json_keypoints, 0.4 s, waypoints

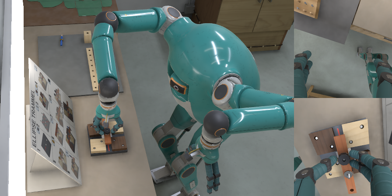R 503 78 67, 0 1 -100, 89 -45 -1, 25, tips 0 -21 146, 12 21 147, -12 21 146. L 353 463 238, 0 0 -100, 0 -100 0, 126, tips 0 75 145, 12 -74 147, -12 -74 147. Base. Camera 929 986 1339, -37 -57 -73, -89 46 9
{"right": {"points": [503.3, 77.0, 187.0, 482.6, 88.0, 67.2, 522.9, 67.6, 66.9], "thumb": [0.0, -21.2, 145.5], "index": [11.5, 20.8, 146.5], "middle": [-11.5, 21.4, 146.5]}, "left": {"points": [352.8, 462.8, 358.1, 352.9, 389.8, 238.1, 352.8, 535.9, 238.2], "thumb": [0.0, 75.1, 145.5], "index": [11.5, -74.1, 146.5], "middle": [-11.5, -74.1, 146.5]}, "base": [0.0, 0.0, 0.000]}

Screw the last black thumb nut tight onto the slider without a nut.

{"right": {"points": [502.5, 75.8, 200.6, 479.9, 87.3, 80.7, 524.0, 65.9, 80.4], "thumb": [0.0, -23.0, 145.6], "index": [11.5, 21.7, 146.5], "middle": [-11.5, 22.0, 146.4]}, "base": [-0.1, -0.1, 0.000]}
